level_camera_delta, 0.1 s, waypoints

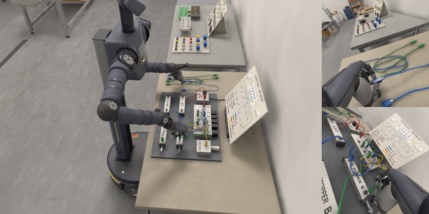R 62 1156 1055, 6 100 -3, 91 -4 42, 0, tips 18 38 106, 20 56 107, 7 45 63, -10 43 56, -22 42 51. L 113 1209 1647, 34 94 -8, 1 -9 -100, 2, tips 18 -34 107, 19 -57 108, 7 -45 62, -10 -42 57, -22 -41 51. Base. Camera 1250, -3 66 75, 100 4 0

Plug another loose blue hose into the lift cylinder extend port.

R500512499503500500500t501508496i501493497m500499500r501499501l501499501 L507469503500512485498t501491496i501508496m500500500r501501501l500499499 B500500500
